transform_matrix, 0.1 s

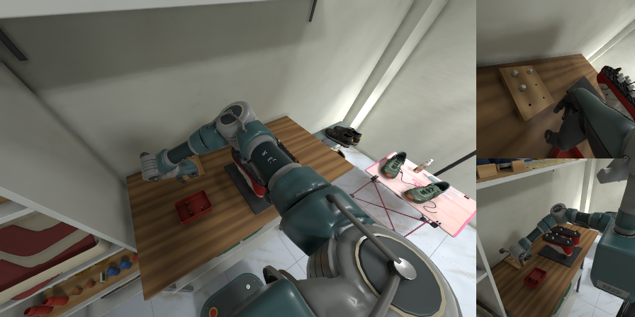R 586 -53 74, 0 -1 -100, 40 -92 1, 23, tips 15 20 124, 15 73 126, 7 43 73, -10 41 64, -22 40 58. Base. Head -30 49. Camera 122 -41 677, 57 -33 -76, -50 -87 0
matrix: 0.918 0.396 -0.003 0.586 0.396 -0.918 -0.009 -0.053 -0.007 0.007 -1.000 0.074; gripper: 0.023; thumb: 0.015 0.020 0.124; index: 0.015 0.073 0.126; middle: 0.007 0.043 0.073; ring: -0.010 0.041 0.064; little: -0.022 0.040 0.058
base: 0.000 0.000 0.000
head: -0.525 0.855

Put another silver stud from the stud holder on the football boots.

matrix: 0.808 0.589 0.000 0.642 0.589 -0.808 -0.004 -0.056 -0.002 0.003 -1.000 0.072; middle: 0.006 0.043 0.074; ring: -0.010 0.041 0.065; little: -0.021 0.040 0.059
base: 0.000 0.000 -0.001
